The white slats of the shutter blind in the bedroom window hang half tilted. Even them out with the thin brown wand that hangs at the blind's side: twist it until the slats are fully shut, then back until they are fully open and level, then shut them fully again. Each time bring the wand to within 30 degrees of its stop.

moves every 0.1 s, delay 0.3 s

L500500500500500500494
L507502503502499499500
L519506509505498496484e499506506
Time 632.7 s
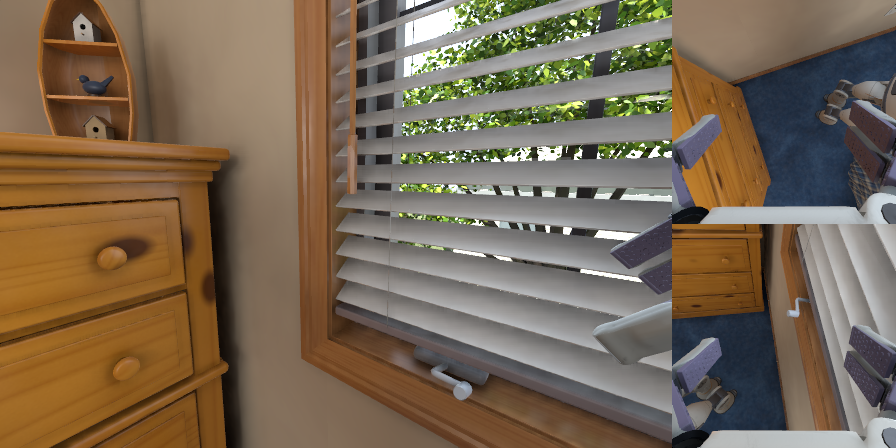C510 R551523301462573556574488566120e620526254 L434523289536590524554501416120e382517236

L530509516509497493500e497510506
L537511522513495490474
L538510526515495489500
L536508527515495488491
L534504529515495486500
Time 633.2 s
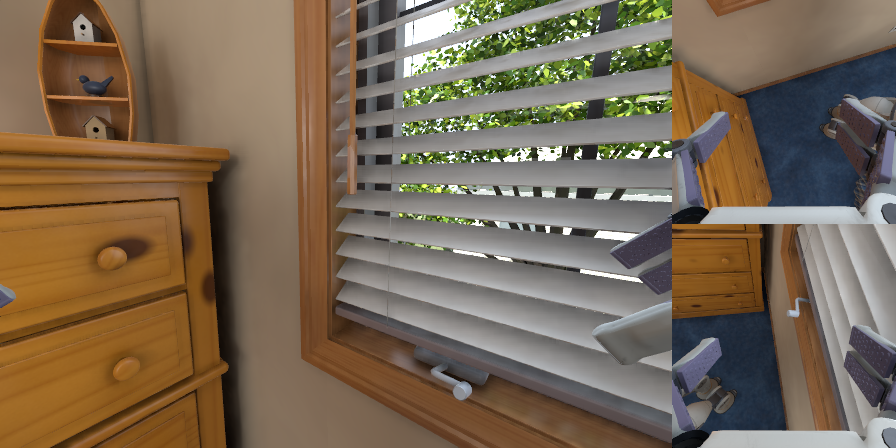C510 R551523301462573556574488566120e620526254 L443526294540585533557505418096e381519238

L533500529515496486489
L533497530516497485500
L534494530515497485489
L534491529515497485500
L534488528514497485490
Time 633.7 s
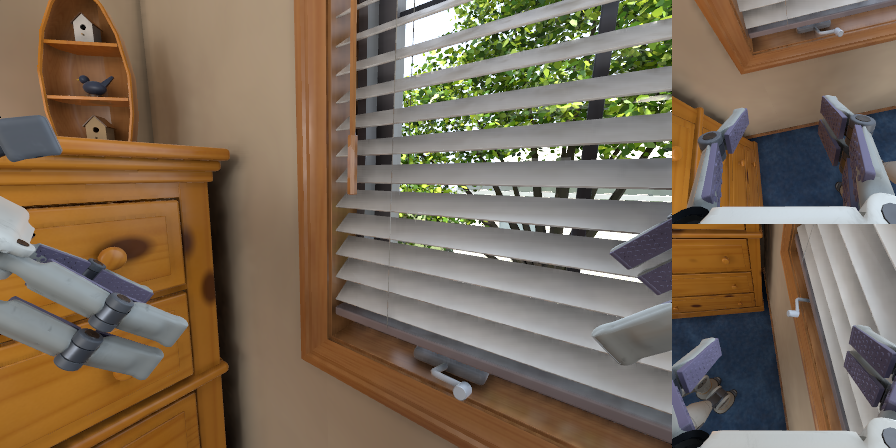C510 R551523301462573557574488566120e620526254 L460529309552564557566512426073e381522240

L533485526514498484500
L533481526513499483490
L532478525514499483500e514505527
L530476524513499484497e514511530
L527474524513499484500
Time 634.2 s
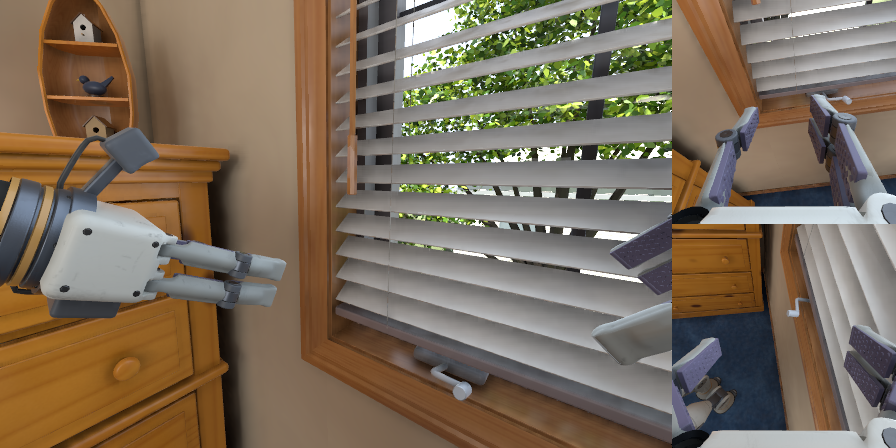C510 R551523301462573557574488566120e620526254 L477523324561534572573511432050e385521249

L523472524513500483500
L518471524514500483500
L513472524514499484500
L507475526514498484500
L502480529514499484500
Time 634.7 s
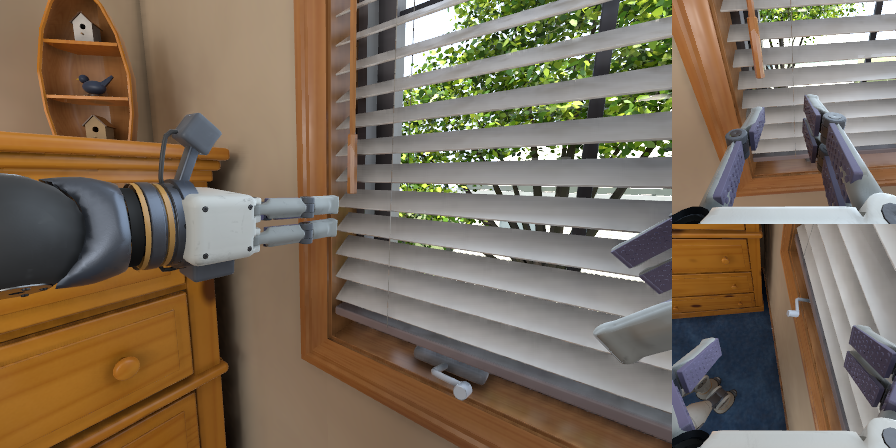C510 R551523301462573557574488566120e620526254 L491510336565501576576505435040e393525264

L497487527513499486500
L495495524511498489500
L495499515507498493500
hold
L499500501
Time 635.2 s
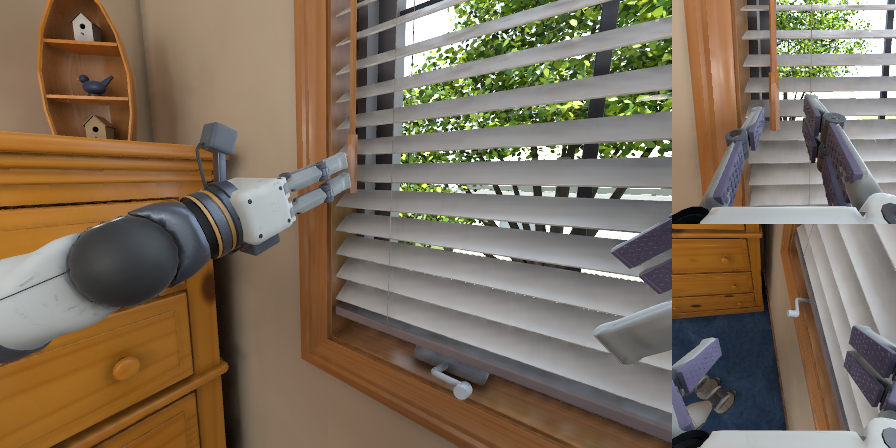C510 R551523301462573557574488566120e620526254 L494500349560469573577501437040e403542277

hold
hold
L503499506501502499500
L508497515502505499497
L512495521501508499500
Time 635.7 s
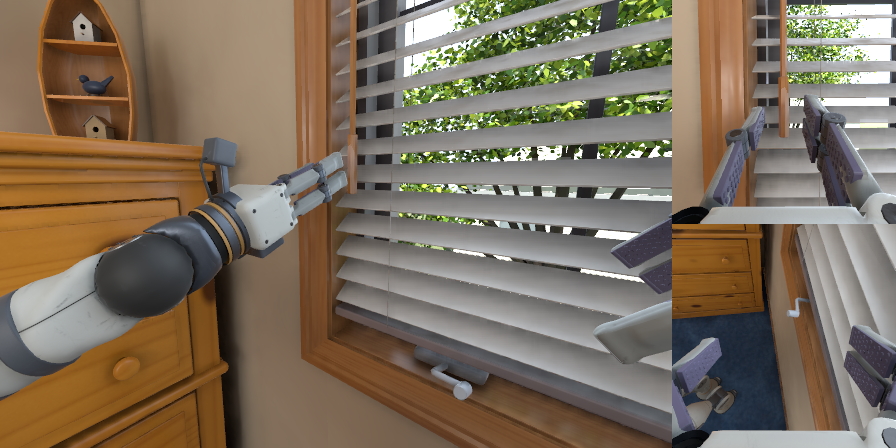C510 R551523301462573557574488566120e620526254 L493500352558463573578500438040e406549279

L515492522500510499492
L515490520500510499500
L515490517500509500486
L512492513500508500500
L508494508500506500486
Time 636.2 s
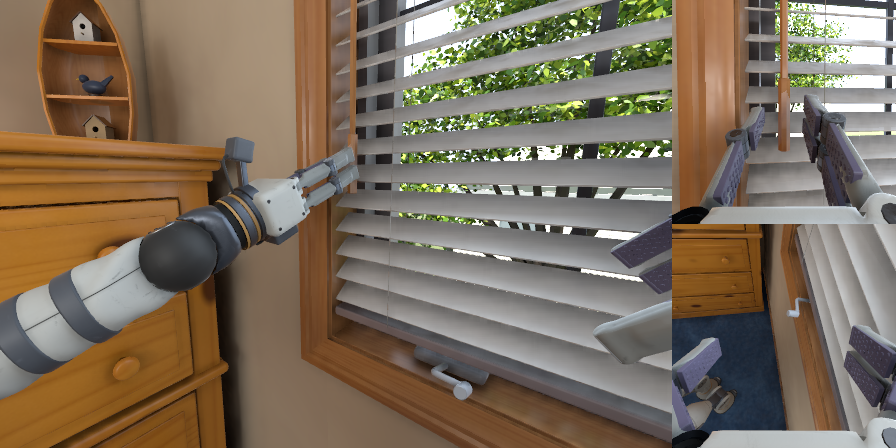C510 R551523301462573557574488566120e620526254 L498497360566461564570500429038e412548283

L505497505
L503498503500501500500
L503498503500495500500
L504498502500487500495
L504498502500481500500
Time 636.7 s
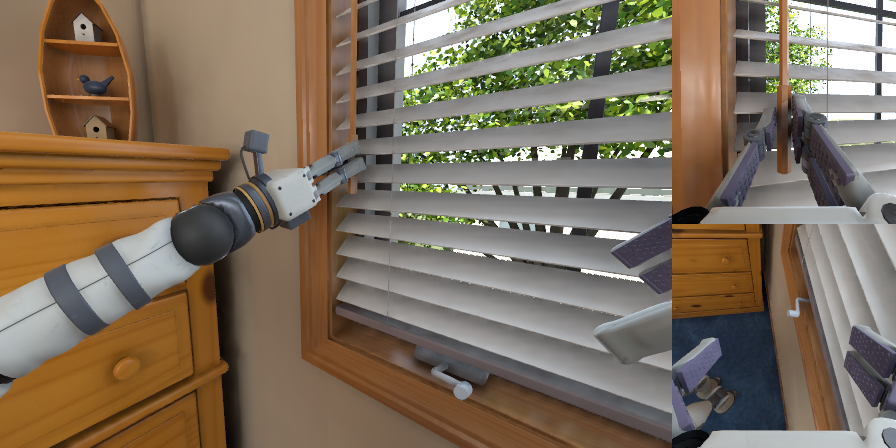C510 R551523301462573557574488566120e621526254 L502494365572461557562500421016e419542286

L504499502500480501500
L503499502500481501500
L503499503500480501500
L503499503500481501500
L503499503500480501500
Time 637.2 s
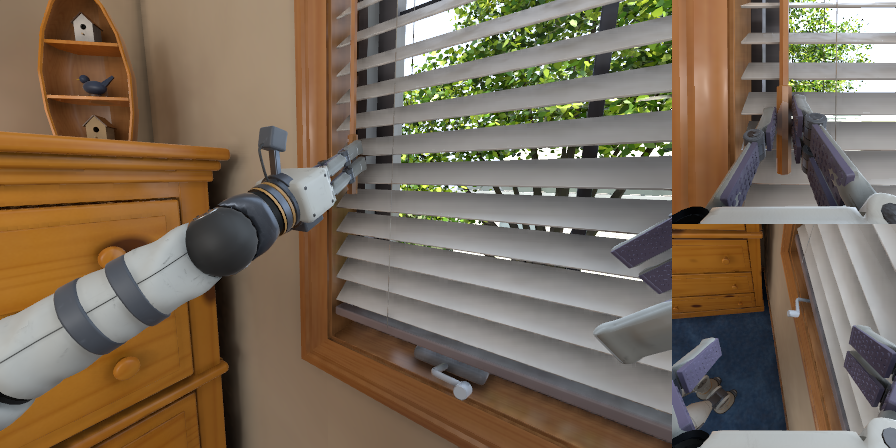C510 R551523301462573557574488566120e620526254 L503494365551461577583499444015e423547288

L503499503500480501500
L503499503500480501500
L502499504500480501500
L502499504500480501500
L502499505499480500500
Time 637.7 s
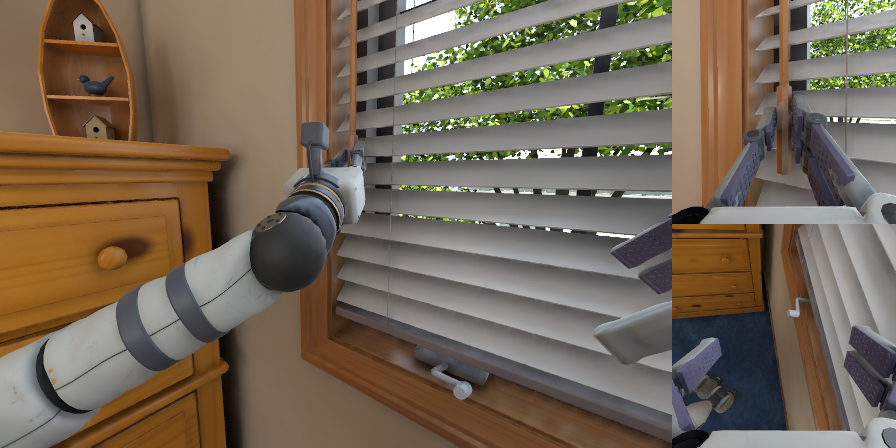C510 R551523301462573556574488566120e620526254 L504494364524461589597500474015e433547290

L501499505499480500510
L501499505500485501500
L500499504500492501500
L499499504499502500500
L499499501499513500500
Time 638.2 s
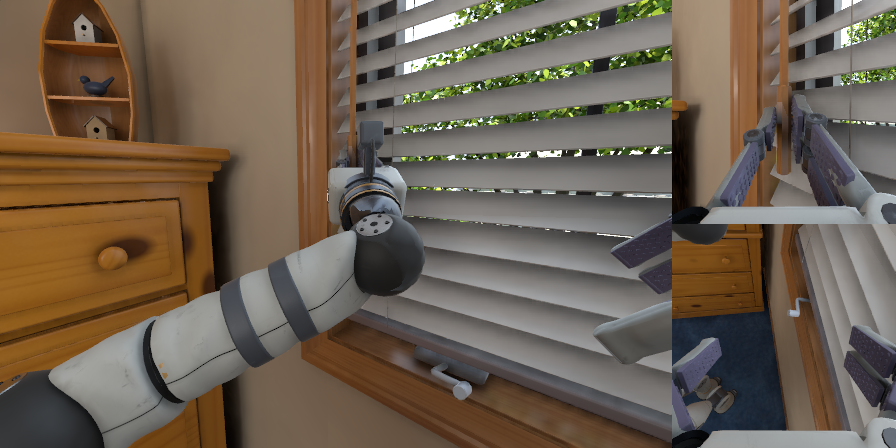C510 R551523301462573557574488566120e620526255 L505494364490461591599499510015e450543291

L498499499500519500500
L497500500500521500500
L498501500500521500500
L498500500500522501500
L498500500501522501500
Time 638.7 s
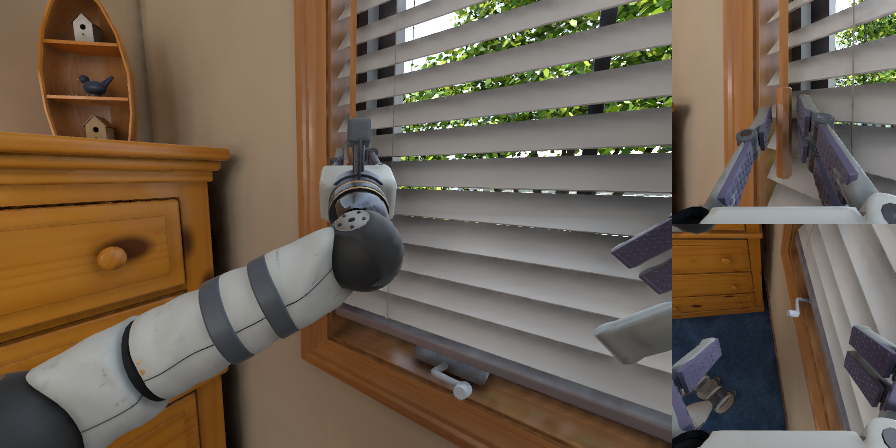C510 R551523301462573556574488566120e620526254 L505494365507461592600499493026e443544291

L498500501500521500500
L499501501500521500500
L499500500500522500500
L498500501500522500500
L497500501500521500500
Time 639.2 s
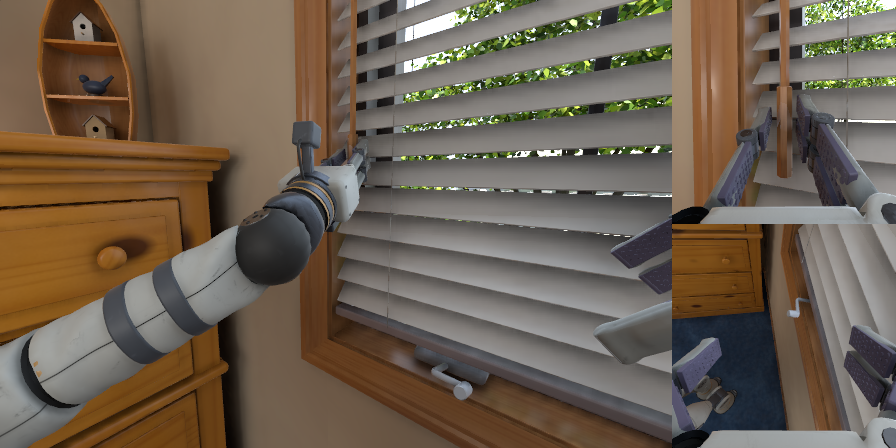C510 R551523301462573556574488566120e620526254 L504494365536461585592500460026e430546289

L498500501500521500500
L498500501500521500486
L498500501500517500500
L498500500500510501500
L501501500500499501500
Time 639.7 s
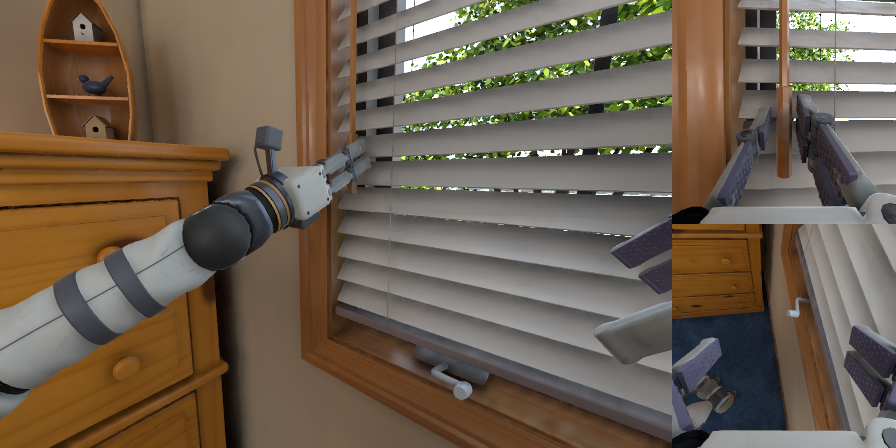C510 R551523301462573557574488566120e620526254 L503494366565461565571499430026e421545287

L502500499500489500500
L501501500500483500500
L501501500500482500500
L501501500500482500495
L501501501500482500500
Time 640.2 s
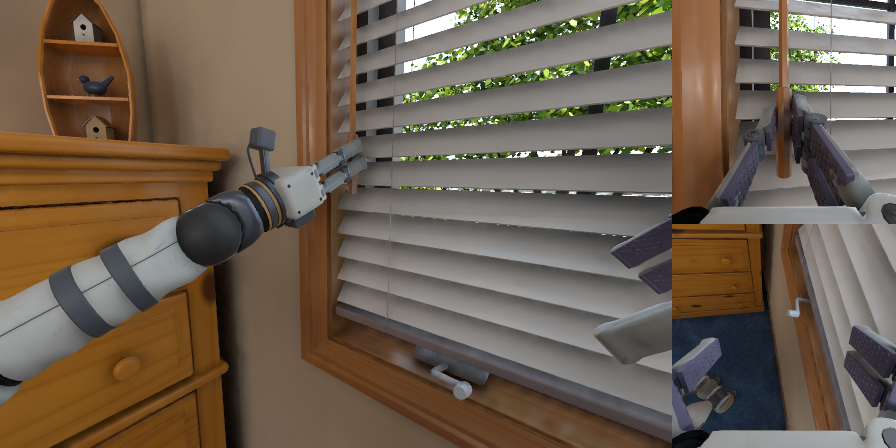C510 R551523301462573557574488566120e620526254 L503494366566461564570500428016e420543286

L501501501500483501500
L501501501499482501500
L501501501499482501500
L502501501499482500500
L501501502500482500500
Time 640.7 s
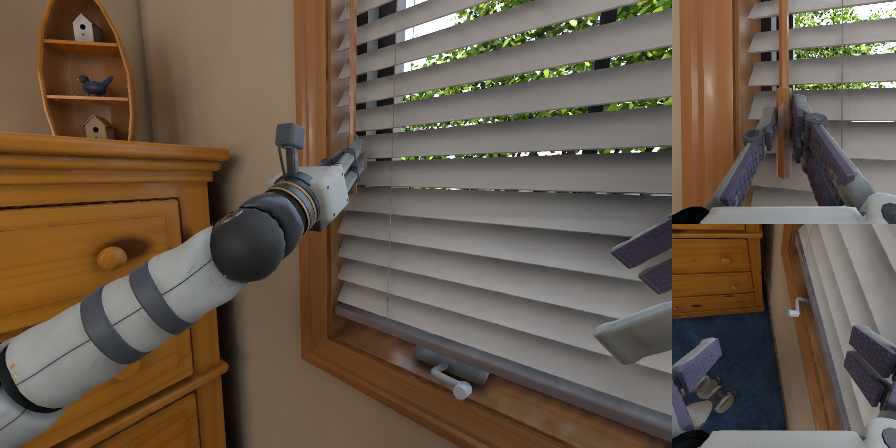C510 R551523301462573556574488566120e620526254 L504494365542460582589500455016e427548289

L501501502500482500500
L501501502499482501500
L501501502499482501500
L501501502499482500500
L501501502499482500500
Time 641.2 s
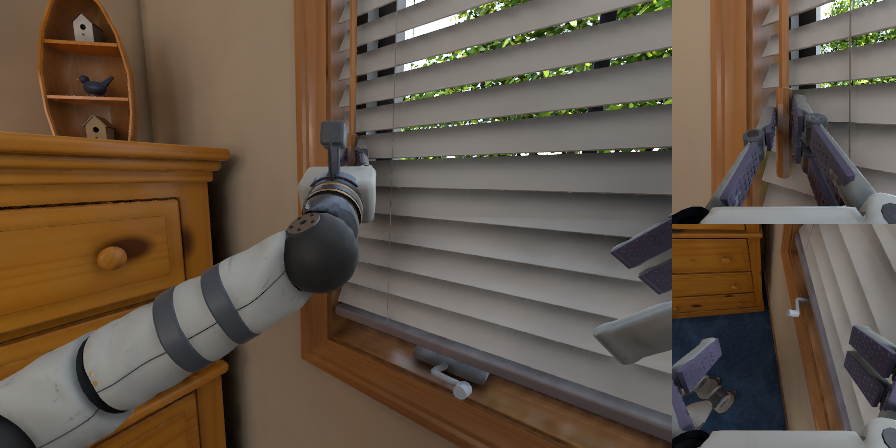C510 R551523301462573556574488566120e620526254 L504494365513460591599500486016e439547291

L501501502499487500500
L500501502499494500500
hold
hold
L500500501500500500500
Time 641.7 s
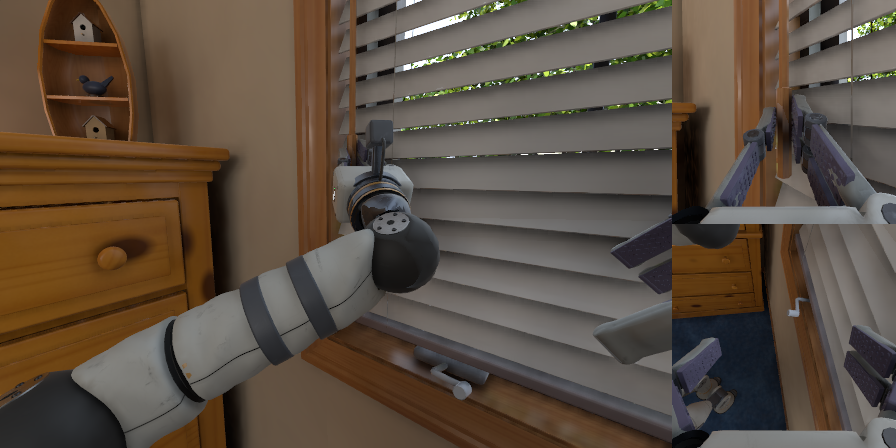C510 R551523301462573557574488566120e620526254 L505494365487460591599500514015e454543290

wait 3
L500501501499500500510
L499501501499502500500
L499501502499508500500
L498501502500515500500
L498500501500518500500
L498500500500519500500
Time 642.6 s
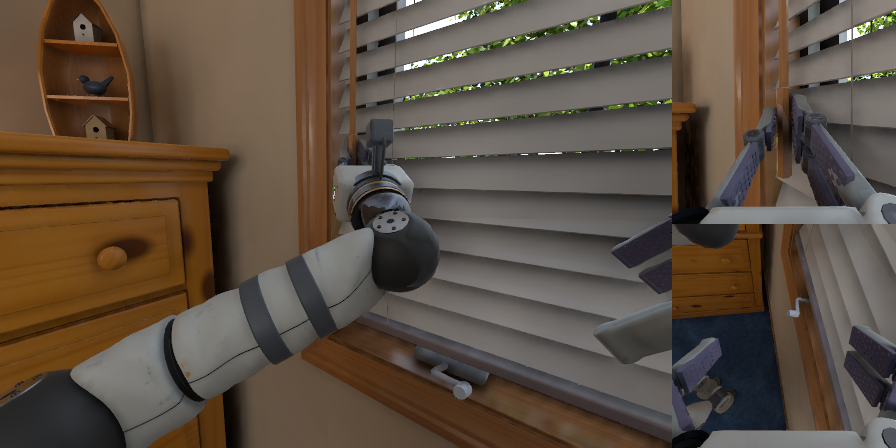C510 R551523301462573557574488566120e620526254 L505494365489461591599500512016e454543290

L499500500500520500500
L498500500500520500500
L498499500500520500500
L499500500500520500500
L499500500500520500500
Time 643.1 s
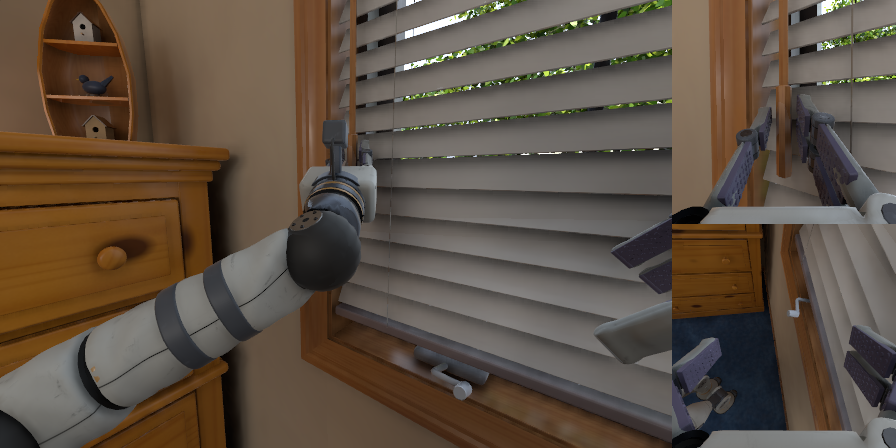C510 R551523301462573557574488566120e620526254 L504494365518461590598500480026e439546291

L498500501500520500500
L498500501500520500500
L498500501500518500486
L499500500500513500500
hold
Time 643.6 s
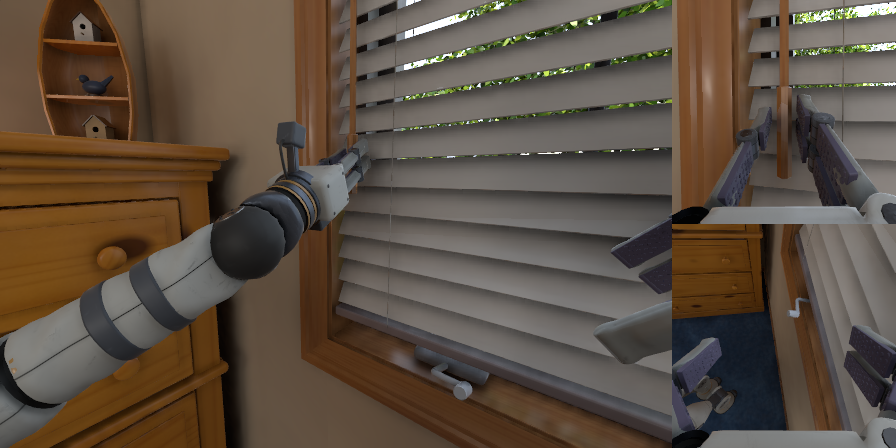C510 R551523301462573557574488566120e620526254 L504494365547461579586500449026e426547288

L500500500500494500500
L501501499500485500500
L501501500500481500500
L501501500500481500500
L501501500500481500495
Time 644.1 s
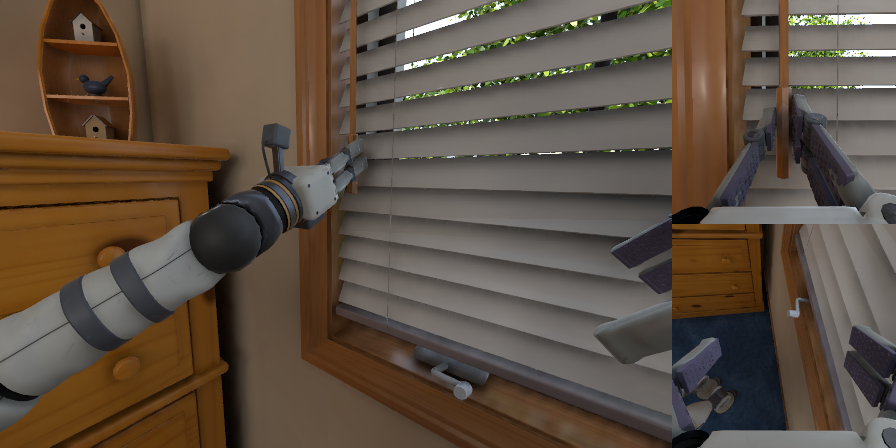C510 R551523301462573557574488566120e620526254 L503494365554461575581500442015e423546287

L501501500500481500500
L501501501500481501500
L501501501499481501500
L501501500499481500500
L501501501499481500500
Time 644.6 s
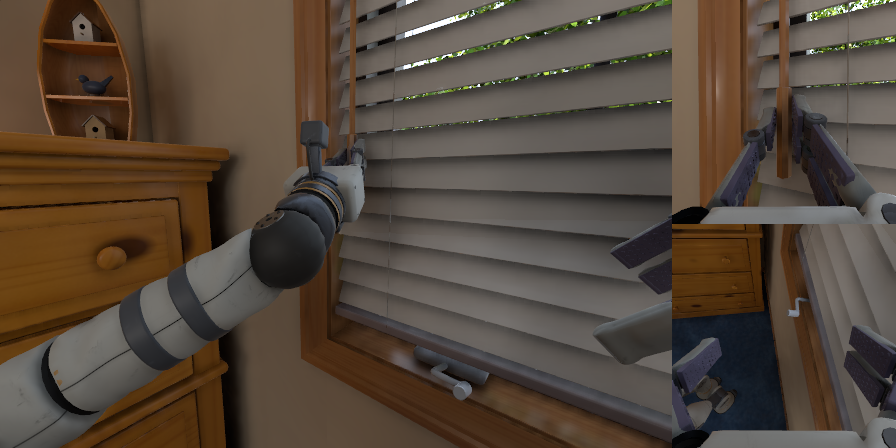C510 R551523301462573556574488566120e620526254 L504494365524460588596500473015e433548290

L501501501500481500500
L501501501499482500500
L500501501499489500500
L500501501
hold
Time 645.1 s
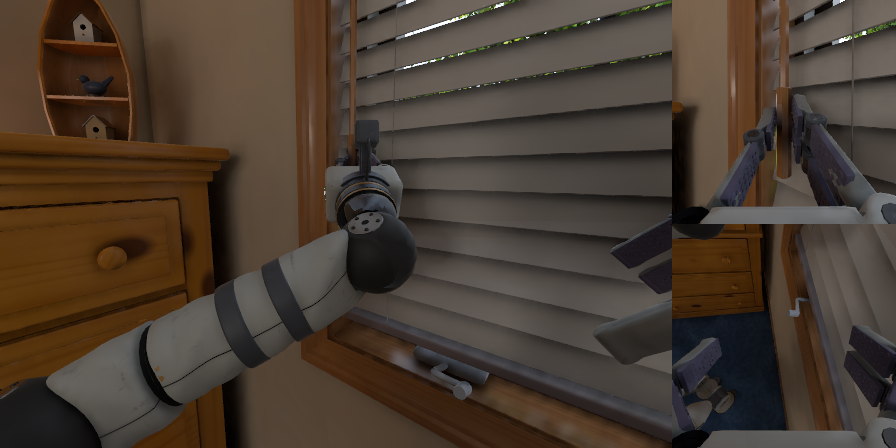C510 R551523301462573557574488566120e620526254 L505494365492460591600500508015e449544291

hold
L499501501500508500500
L498501501500516500500
L498501501500520500500
L498501501500520500500
L498501501500520499500
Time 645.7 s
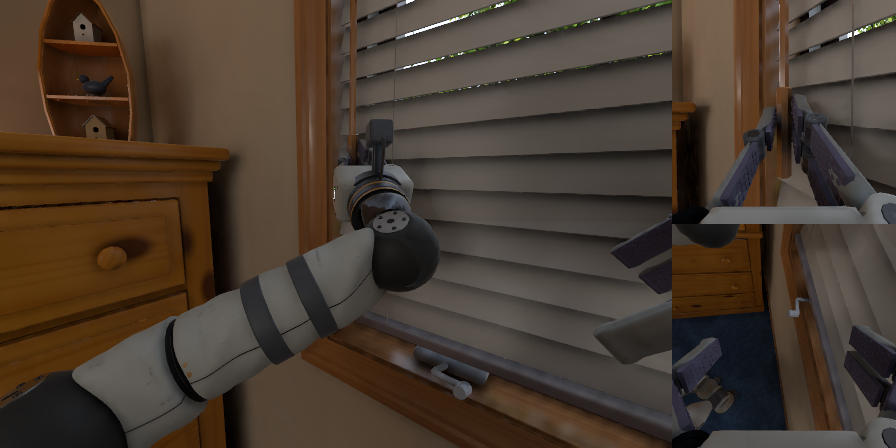C510 R551523301462573557574488566120e620526254 L505494365494461592600500507015e448544291

L498501501499520499500
L498501502499520500500
L499501502500520500500
L499501502500520499500
L499501502500520499500
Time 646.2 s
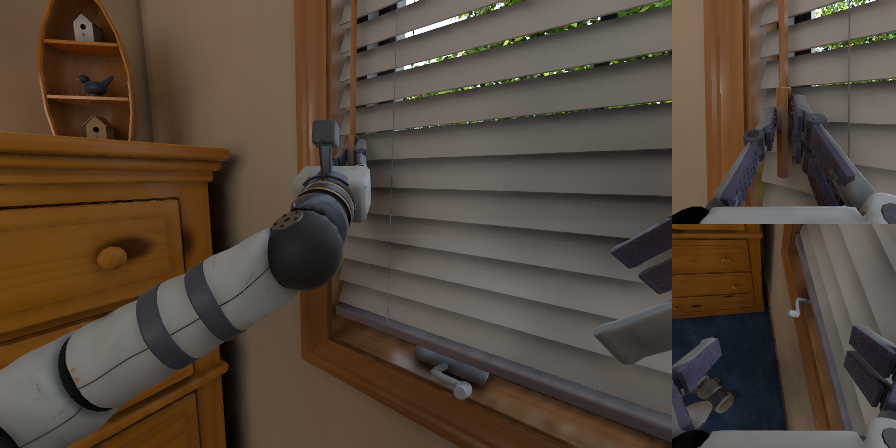C510 R551523301462573557574488566120e620526254 L504494365525461589596500473015e435547290

L499501502500520500500
L499501502500519500500
L499501502499519500500
L499501502499518500510
L499501501499512500500
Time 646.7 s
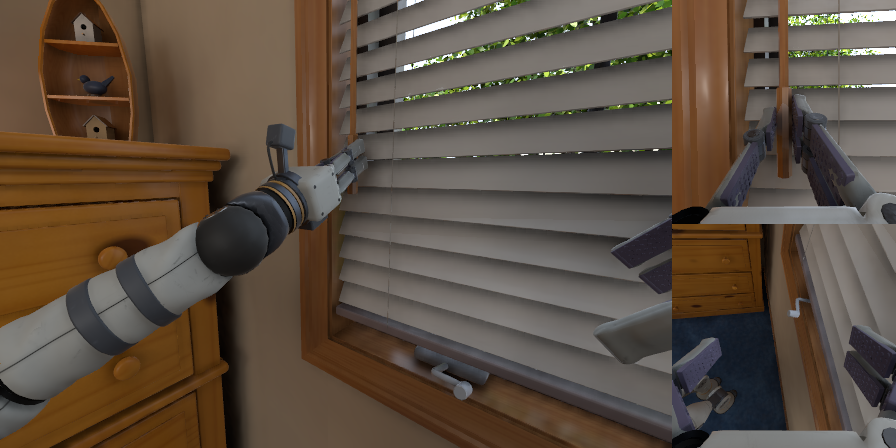C510 R551523301462573557574488566120e621526254 L503494366556461573580501440015e423546288

hold
L501501500500492499500
L501501500500484499500
L502500498500480500500
L502499498500479500500
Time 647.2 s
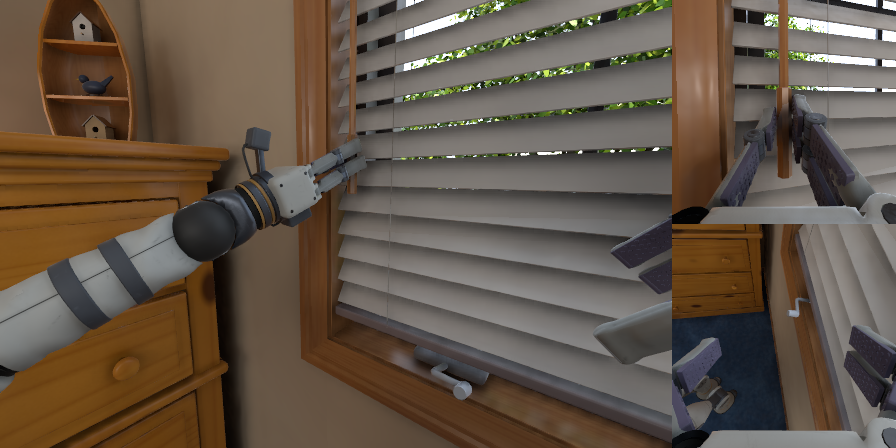C510 R551523301462573557574488566120e620526254 L503494366573461557562501421016e419541286

L502499499500479500500
L502500500500479500500
L502499499500478500500
L502500499500478499500
L502500499500479499500
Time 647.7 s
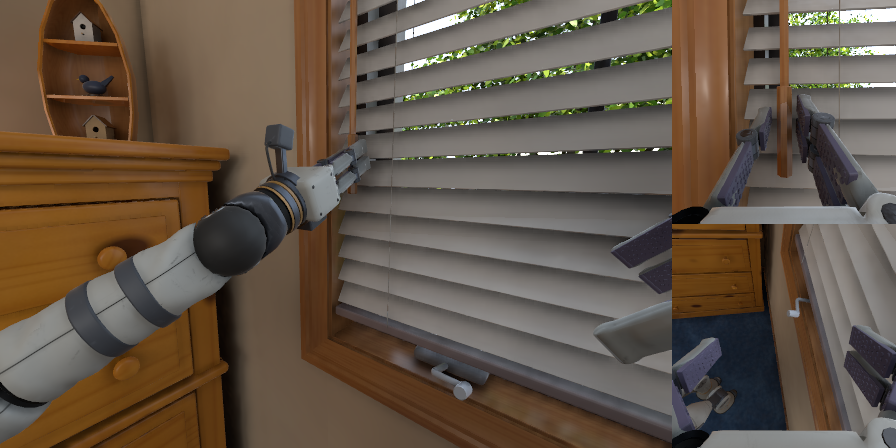C510 R551523301462573556574488566120e620526254 L503494365551461577584500445026e425548288

L502501500500479500500
L503500499500479500500
L503500499500480500486
L502499499500486500500
L501500500
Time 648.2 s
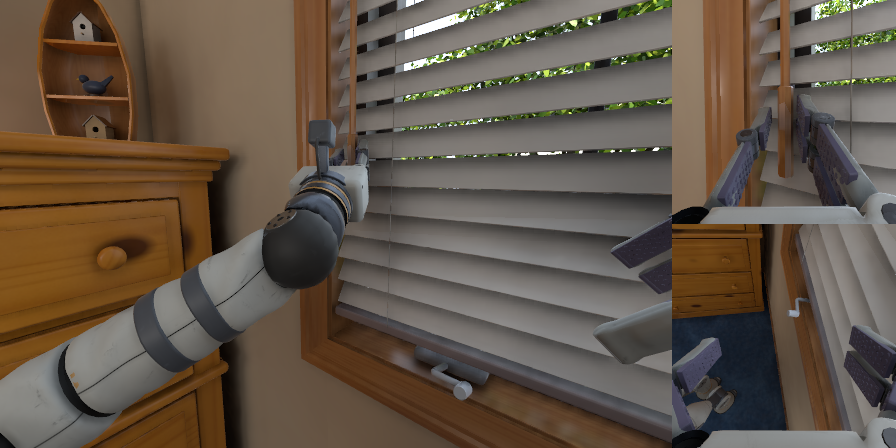C510 R551523301462573556574488566120e620526254 L504494365519461590598500479026e438549290

L500500501500506500500
L498500501500515500500
L498500501500520500500
L498500501500521499495
L498500501500521499500
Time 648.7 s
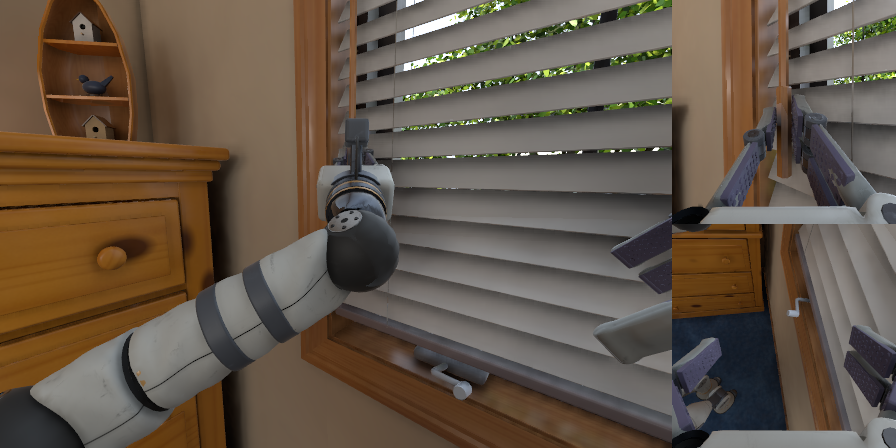C510 R551523301462573557574488566120e620526254 L505494365504461592600500496015e445547291

L498500501500520499500
L499500501500520499500
L499500501500520499500
L499500501500520499500
L499500501500520499500
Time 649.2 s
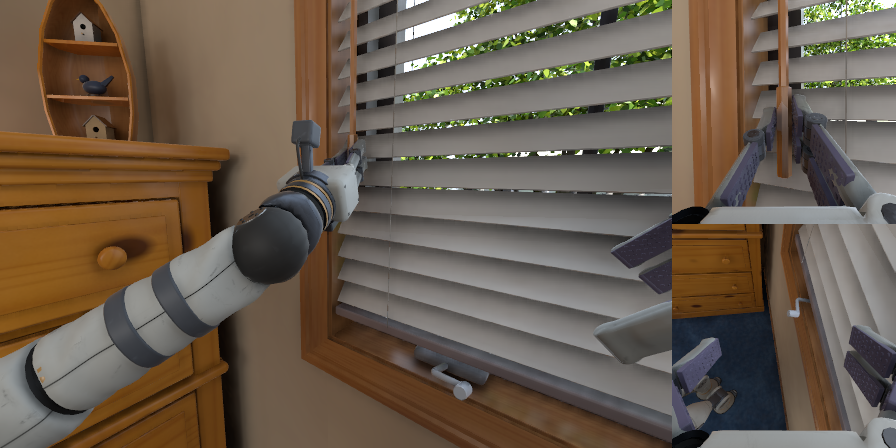C510 R551523301462573557574488566120e620526254 L504494365538461584591501459015e430549289

L499501501500520499500
L499500501500518500510
L499500501500512500500
hold
L500500500499492499500
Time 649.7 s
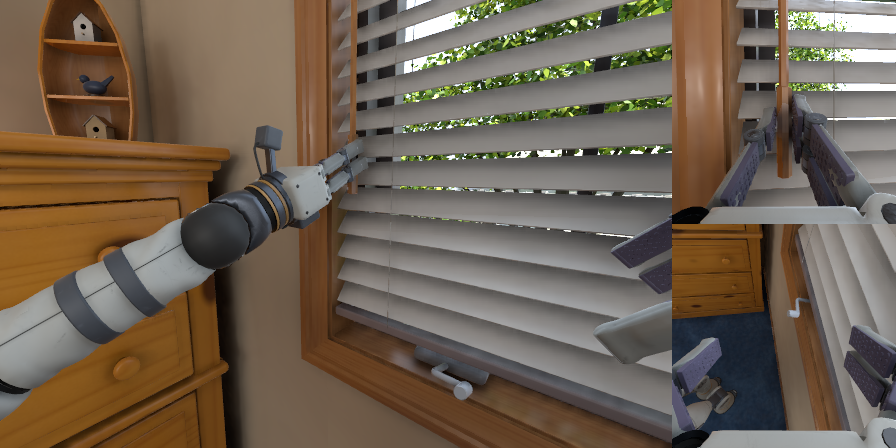C510 R551523301462573557574488566120e620526254 L503494366568461562567500426015e420542286

L501501499499483500500
L502500499500479500500
L501499499500479500500
L501500499500479499500
L501500499500479499500
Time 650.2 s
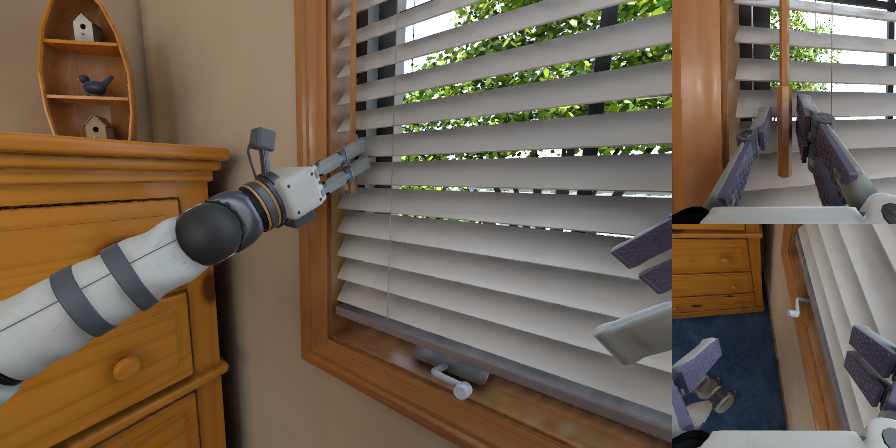C510 R551523301462573556574488566120e620526254 L503494366566461564570500428025e420544286

L502500500500479500500
L502499500501478500500
L502499499501478500500
L502500499500479499500
L502500499500479500500
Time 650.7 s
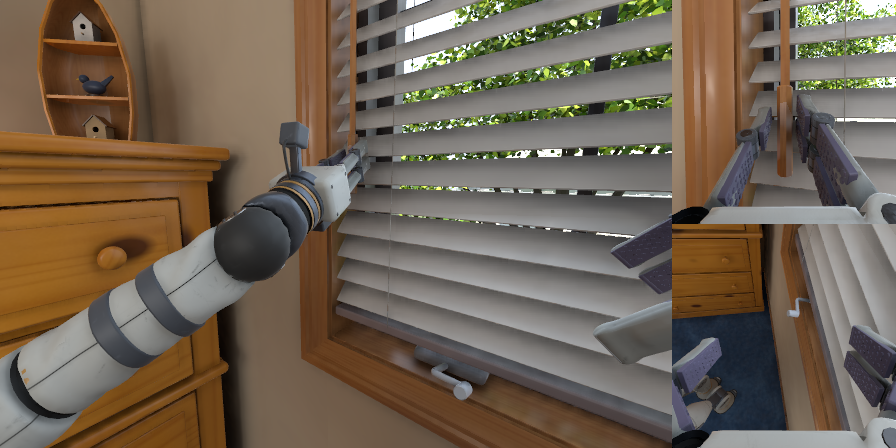C510 R551523301462573556574488566120e620526254 L504494365539462584591500458026e430550289

L503500500500480500486
L502500499500486500500
L501500500
L499500501500504500500
L499499501500513500500
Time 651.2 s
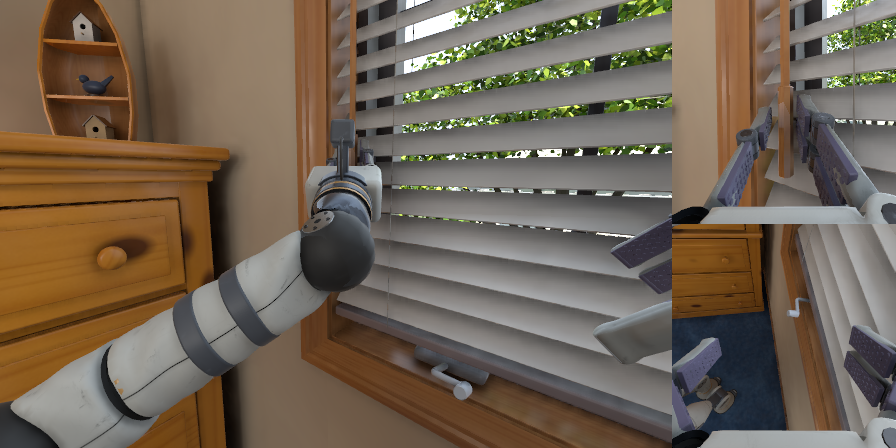C510 R551523301462573556574488566120e620526254 L504494365506461592600500493026e445549291

L498499501500518500500
L498499501500518500500
L498499501501518499495
L499500501501518499500
L499499501500518499500
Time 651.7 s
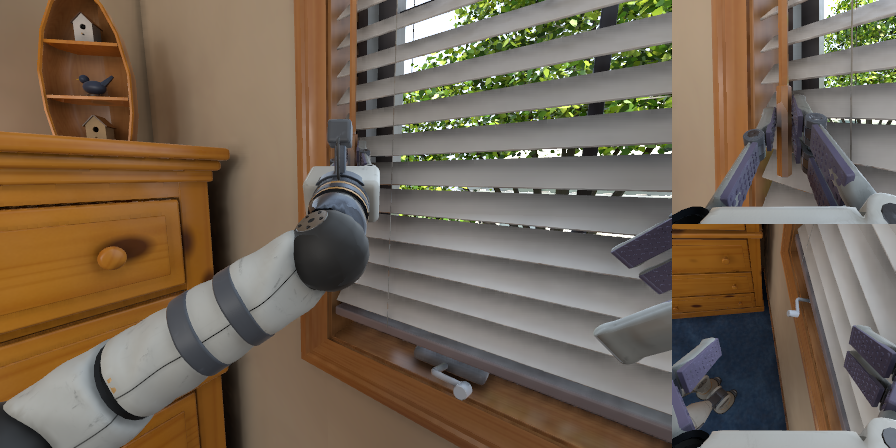C510 R551523301462573557574488566120e620526254 L504494365515462591599501484015e441550291

L499499501500517499500
L499500501500517499500
L499500501500518499500
L499500501500517500500
L499500501500517500500
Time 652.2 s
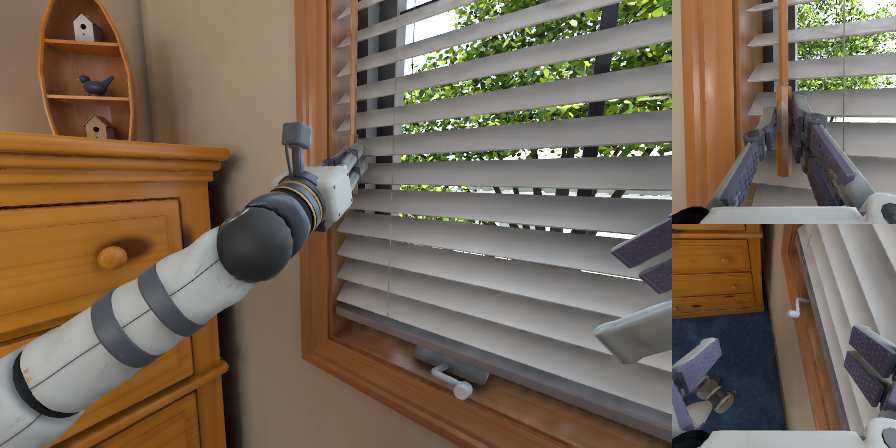C510 R551523301462573557574488566120e620526254 L504494365544461581588501453015e428550289

L499500501500517500500
L499500501500516499500
L499499501499509499500
L499499500499503500500
hold
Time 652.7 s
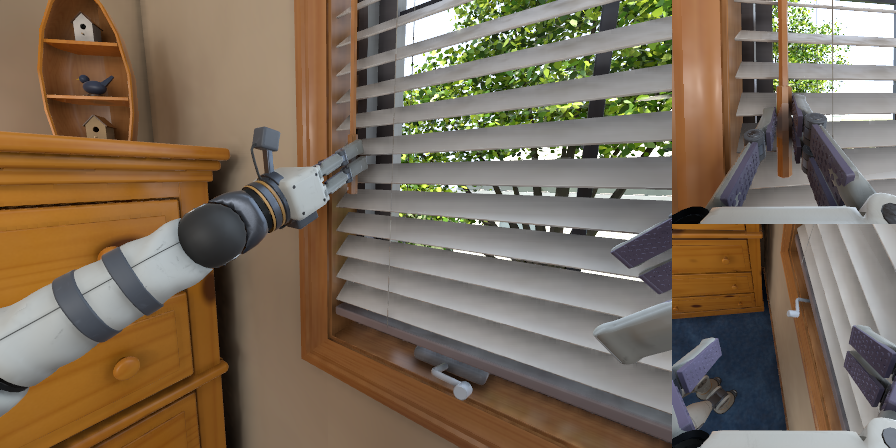C510 R551523301462573557574488566120e620526254 L503494366568461562568501427015e420544286

hold
hold
hold
L499500500500500499510
L500500500500498499500
L500500500500491500500
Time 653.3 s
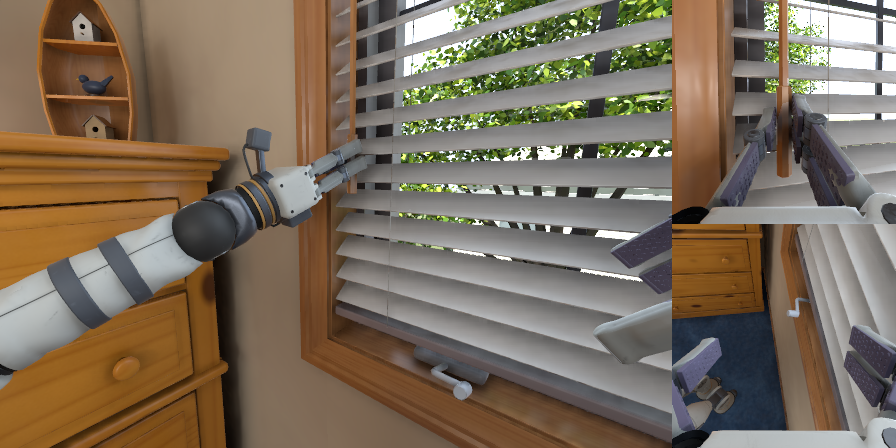C510 R551523301462573556574488566120e620526254 L503494366573461557562500421015e419541286

L501500499500484500500
L501500499500480500500
L502500499500480500500
L502500499500480500500
L502500499501479500500
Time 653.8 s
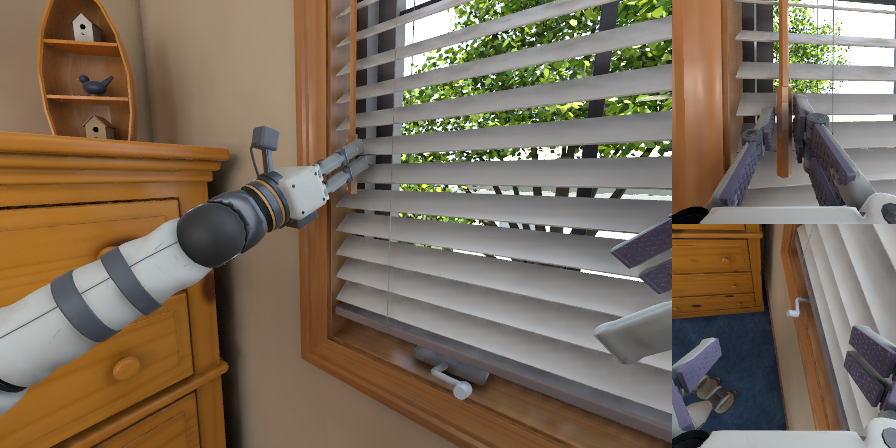C510 R551523301462573556574488566120e620526254 L503494366563461567573500432025e421545286

L502500500501479500500
L502500500500479499500
L503500499500479499500
L503500499500479500500
L503500499500479500500
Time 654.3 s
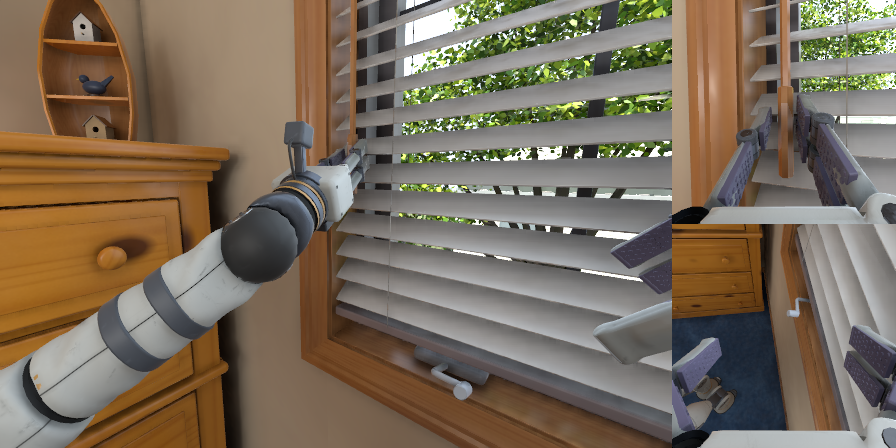C510 R551523301462573556574488566120e620526254 L503494365535461585592501462025e431552289

L503500499500479500500
L503500499500479500500
L503500499501480500486
L503500499501486500500
hold
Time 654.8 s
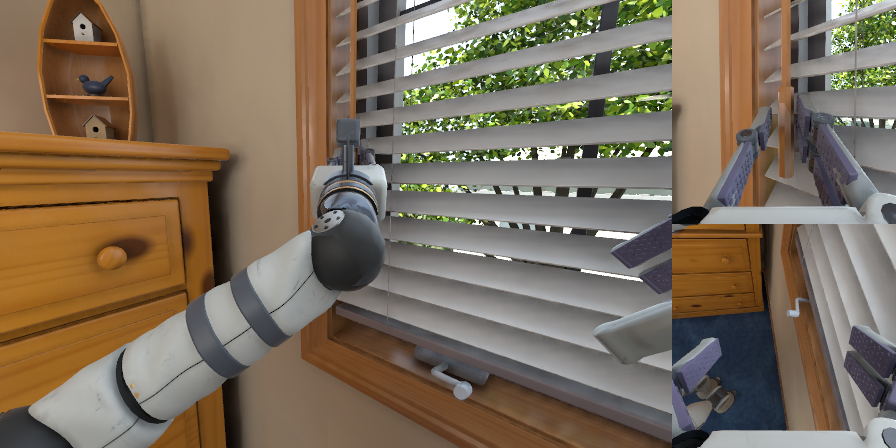C510 R551523301462573556574488566120e620526254 L504494365502461592600500497025e446550291

L500500500500506500500
L499500501499515500500
L498500501500520500500
L498501501500521500500
L498500501500521500495
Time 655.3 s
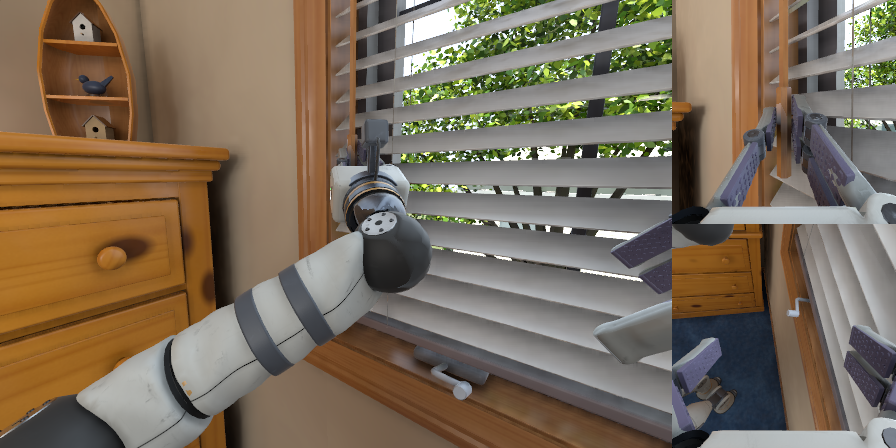C510 R551523301462573557574488566120e620526254 L505494365493461592600500507015e454548290

L498501502500521500500
L499501502500520499500
L499501502500520499500
L499501502500520499500
L499501502500520500500
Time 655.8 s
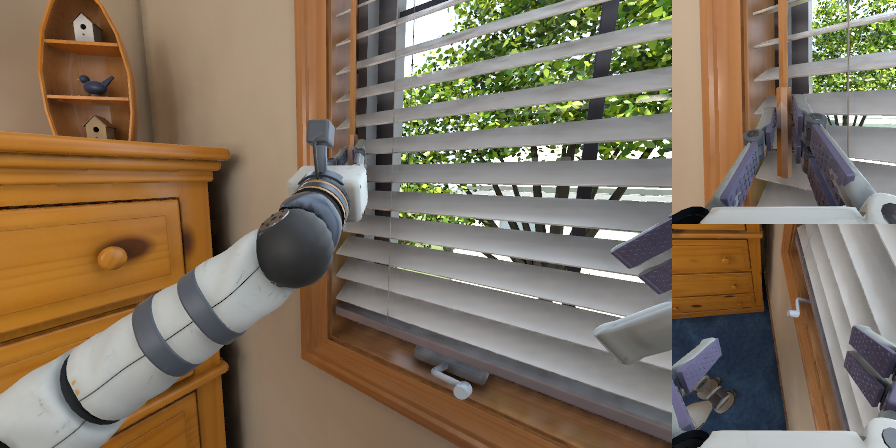C510 R551523301462573557574488566120e620526254 L504494365528461588595501470016e437551291

L499501502500520500500
L500501502499520500500
L500501502499519500500
L499501501499518500510
L499501501499512500500
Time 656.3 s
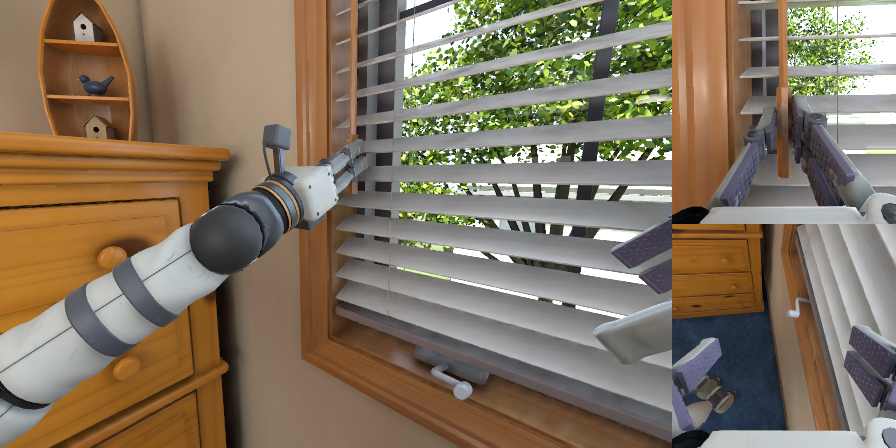C510 R551523301462573557574488566120e621526254 L503494366559461571577501437015e424549288

L500501500499503500500
L501501500500492500500
L502500499500484500500
L502500499500479500500
L501499499500478500500
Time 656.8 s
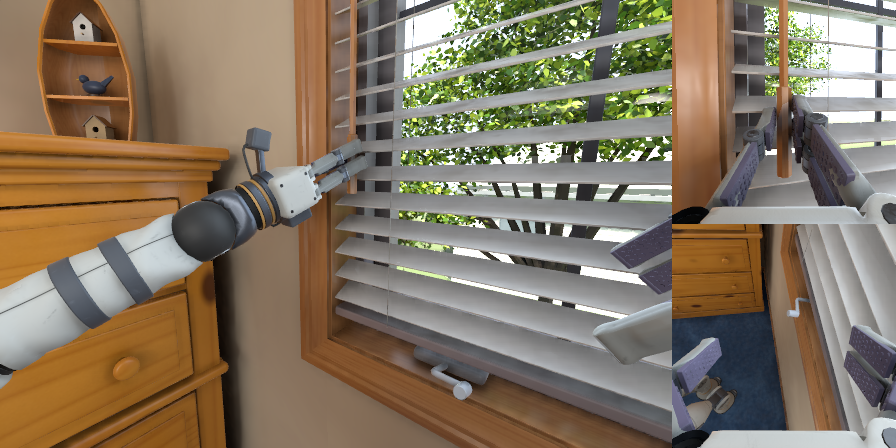C510 R551523301462573556574488566120e620526254 L503494366572461558563500422023e419540286

L500500499500478499500
L501499499500479499500
L501500500500479499500
L501499500501478500500
L502500499501478500500
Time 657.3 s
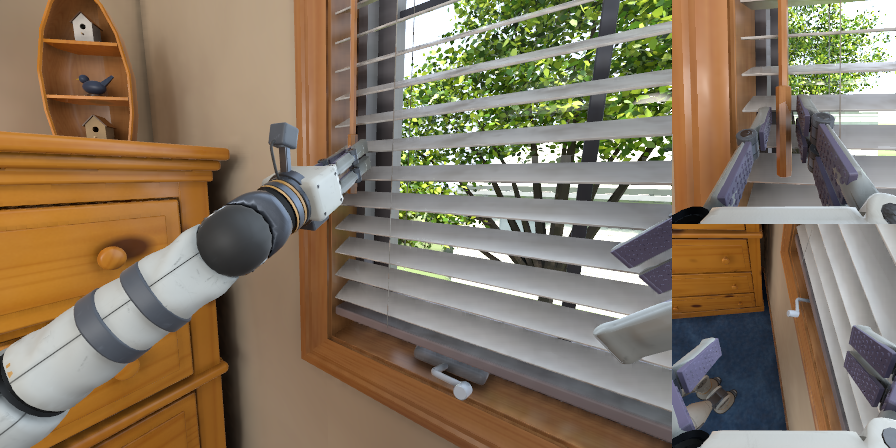C510 R551523301462573556574488566120e620526254 L504494365548462579586500448025e427551288

L502500499500478499500
L503500499500479499500
L502500500500479500500
L502500500500478500500
L502500500500479500486
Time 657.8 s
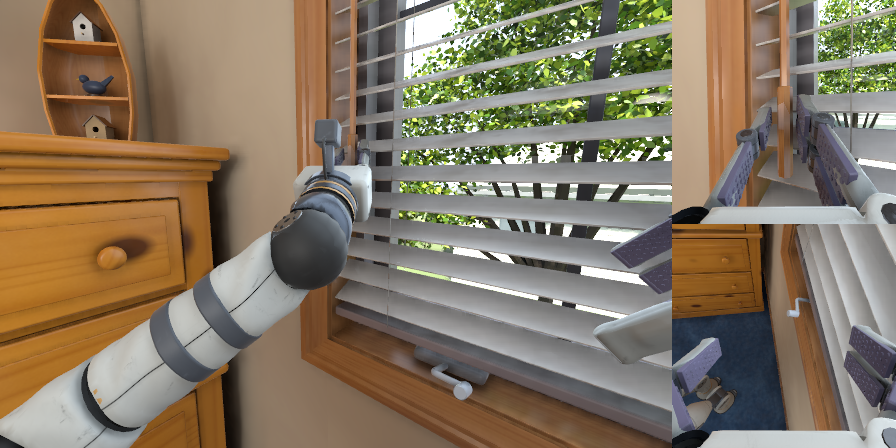C510 R551523301462573556574488566120e620526254 L504494365516461591599500483025e441553291

L502500499500486500500
hold
L499500500500505500500
L499500501500514500500
L498500500500518500500
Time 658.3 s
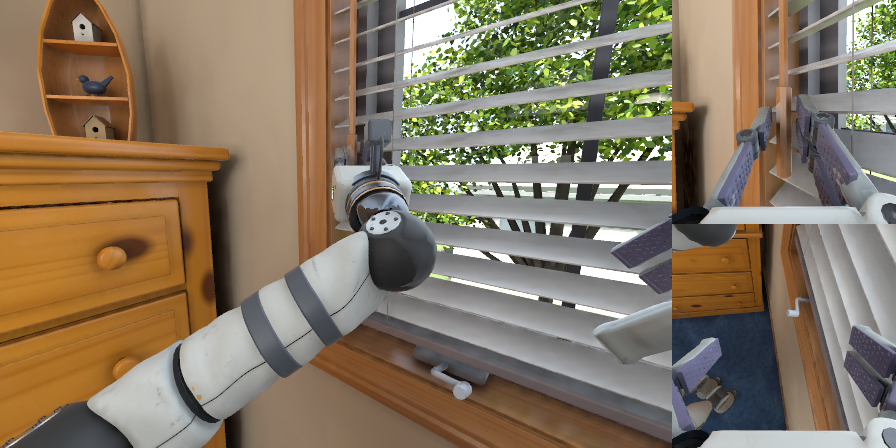C510 R551523301462573556574488566120e620526254 L505494365487461591599500514018e457548290

L498500501500518500500
L498500501501518499495
L498500501501518499500
L499500501500518499500
L499500501500518499500
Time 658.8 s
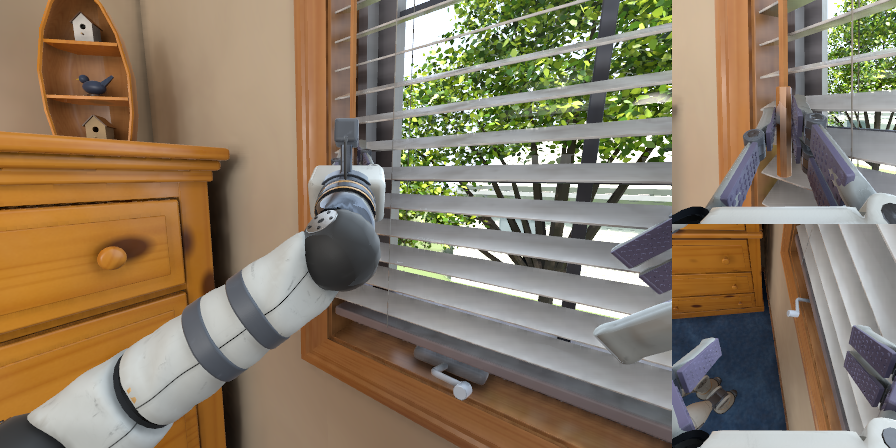C510 R551523301462573557574488566120e620526254 L504494365511461592599501488015e446552291

L499500501500518499500
L499500501500518500500
L499500501500517500500
L499500501500517499500
L499500501500517499500
